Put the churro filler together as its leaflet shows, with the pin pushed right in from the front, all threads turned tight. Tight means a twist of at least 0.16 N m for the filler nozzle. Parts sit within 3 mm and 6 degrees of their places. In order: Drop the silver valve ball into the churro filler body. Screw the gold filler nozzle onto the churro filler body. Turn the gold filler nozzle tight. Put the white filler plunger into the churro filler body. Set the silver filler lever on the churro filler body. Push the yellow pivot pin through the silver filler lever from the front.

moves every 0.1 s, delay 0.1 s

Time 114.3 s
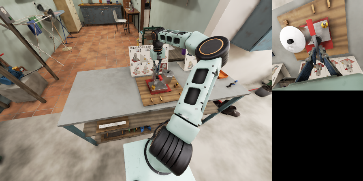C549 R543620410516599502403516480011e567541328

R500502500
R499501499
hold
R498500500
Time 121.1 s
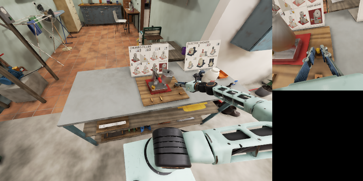C549 R596647399466558575591500541024e615567268

hold
hold
hold
hold
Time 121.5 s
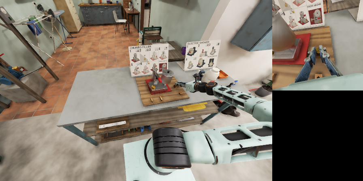C549 R596647398466558575591500541015e615567268

hold
hold
hold
R500492501
R500484501
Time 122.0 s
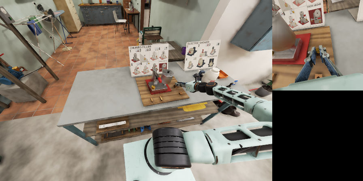C549 R596647398466558575591500541014e614566268

R500479500501500499500
R499476501503500497500
R498468504506499492500
R495460508509498487500
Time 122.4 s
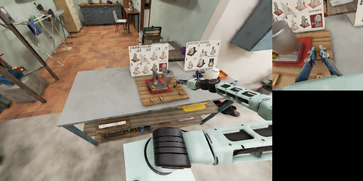C549 R595637399468557576591496541014e612559266

R490456511510498483500
R485456514510499482500
R479459517509499482500
R474465517508499482500
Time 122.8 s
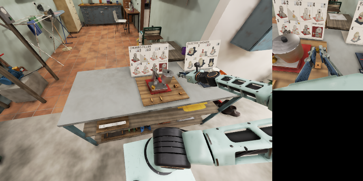C549 R590618404481552583585467540014e605543267

R468471517508499481500
R463477516507500480500e455451530
R459484515506501480500e442449537
R454488514505501479500e434455541
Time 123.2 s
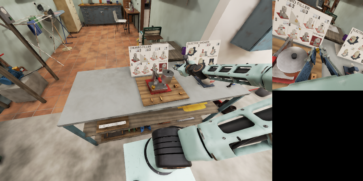C549 R576607411494546589571440536014e586523279

R453493511505501478500e439467539
R452499509504502478500e451482537
R452506507502503477500e466496538
R452511504501503477500e480508541
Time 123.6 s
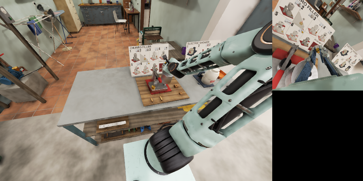C549 R555605416510539592548417530014e565514296

R452516502500503477500e489520548
R453521501499503477500e493531555
R455525499497504476500e491542560
R459527497496505476500e486550561
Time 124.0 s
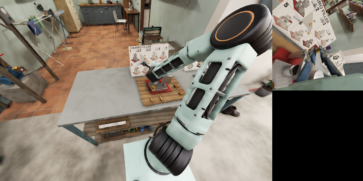C549 R534612417527533591517406529014e560527319

R465528496497504480500e485552554
R473527496498502486500e489548541
R486523497499501493500e498540527
R497518499e503525513
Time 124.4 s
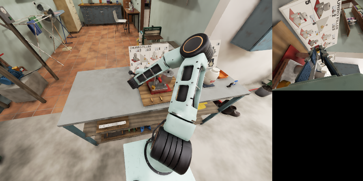C549 R521623415539529588494406533014e556543335

R505511500e506511504
R508506501
R507502501
hold
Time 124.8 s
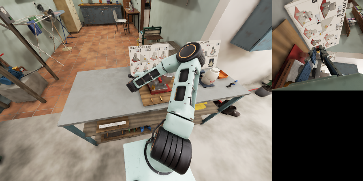C549 R522629415540528587493406533014e558550338

hold
hold
R501499500
R503499500
R505499500
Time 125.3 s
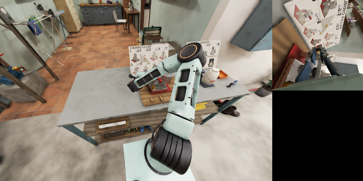C549 R523629415540528587493406533014e558550338

R506499500500500501500
R506500501
R505500501
R505500501
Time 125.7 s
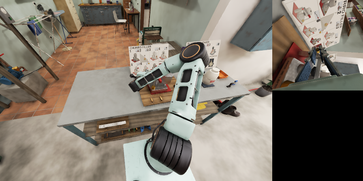C549 R525629415539529587494406533014e560549337

R505500501
R505500501
R504500501
R503500500
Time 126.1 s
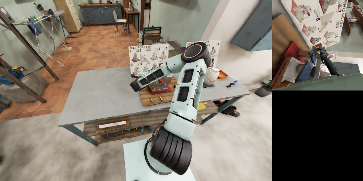C549 R527629416539528587494406533014e562549336

R502500500e505503499
R502500500e508506499
R503500501e510507499
R503500501e508506499
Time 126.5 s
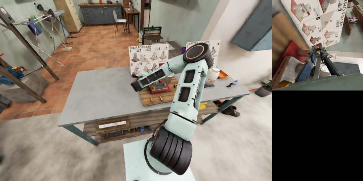C549 R528628416539529587494406534014e565551336

R503500501e505503499
R503500500
R504500500
R505500501
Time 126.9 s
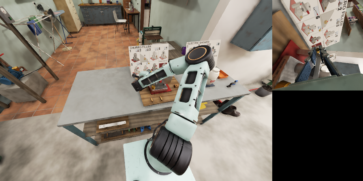C549 R529628416539529587494406533014e566551335

R506500501
R505500501
R505500501
R505500501
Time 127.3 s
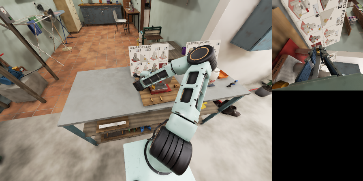C549 R532628416539528587494406533014e568551334

R505500501
R504500501
R504500501
R503500501
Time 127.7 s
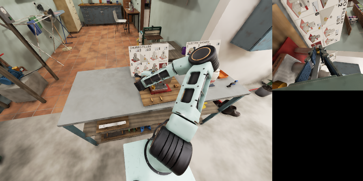C549 R534628417539529587494406533014e569551333

hold
hold
R501500500500500500512
hold
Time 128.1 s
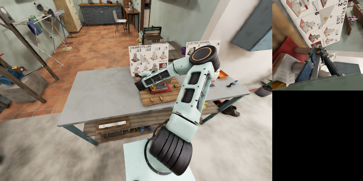C549 R534628417539529587494406533015e569551333

hold
hold
hold
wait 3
R495500497500500500506
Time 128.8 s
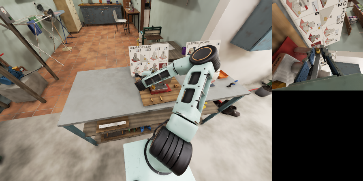C549 R534628417539528588494406533026e569551333

R489499494500500500518
R482497489
R480496485499500500530
R479495481
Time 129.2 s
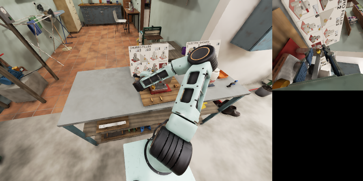C549 R529627413539529588494406534048e566550335

R480494479500500500528
R481494478
R482493479501501499521e484498507
R485495482e485497506
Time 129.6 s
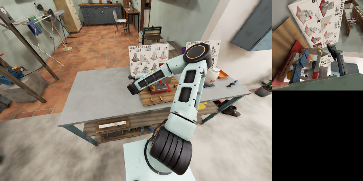C549 R520625404539529587494406534082e561550337

R487496486500500500509
R491497491
R495498494
hold
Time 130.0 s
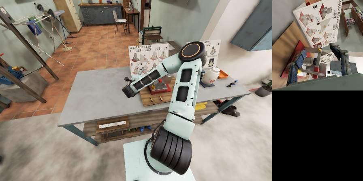C549 R515623398539529588494406534095e558549338

hold
hold
R499500500
hold
hold
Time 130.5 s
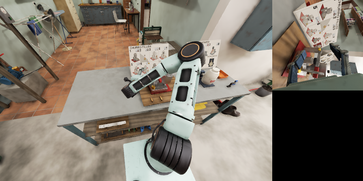C549 R515623398539529588494406533095e557549338

hold
hold
hold
hold
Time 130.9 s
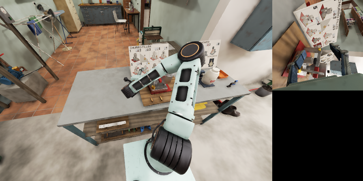C549 R515623398539529588494406534095e557549338

hold
hold
hold
